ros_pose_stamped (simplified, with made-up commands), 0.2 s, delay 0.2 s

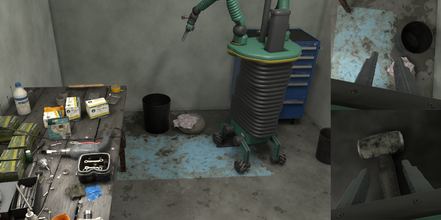R 597 -424 194, 39 17 -90, 41 -91 0, 58. L 331 563 256, 14 35 -93, 92 -39 0, 30. Base. Camera -2153 1517 1048, 83 -27 -49, -30 -95 0
right_pose: {position: {x: 0.5966, y: -0.4241, z: 0.1942}, orientation: {x: -0.954, y: -0.204, z: -0.214, w: 0.043}}
right_gripper: {position: 0.0584}
left_pose: {position: {x: 0.3310, y: 0.5631, z: 0.2560}, orientation: {x: -0.817, y: -0.543, z: -0.161, w: 0.108}}
left_gripper: {position: 0.0304}
base: {forward: 0.0000, left: 0.0000, turn_left: 0.000}

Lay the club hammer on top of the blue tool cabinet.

right_pose: {position: {x: 0.5652, y: -0.4380, z: 0.2722}, orientation: {x: -0.954, y: -0.204, z: -0.213, w: 0.045}}
left_pose: {position: {x: 0.3309, y: 0.5633, z: 0.2560}, orientation: {x: -0.817, y: -0.543, z: -0.161, w: 0.109}}
base: {forward: 0.0000, left: 0.0001, turn_left: 0.000}
